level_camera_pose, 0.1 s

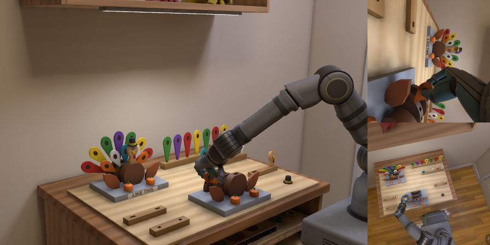R 92 478 1280, 33 74 58, -88 2 48, 3, tips 15 36 103, 18 54 108, 4 50 106. Base. Camera 1464, 0 23 97, 100 -2 0
R523620570533574558412502548003t500500500i500500500m500500500 B500500500

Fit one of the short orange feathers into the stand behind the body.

R523620570533574558412502548006t500499499i500503500m500502500
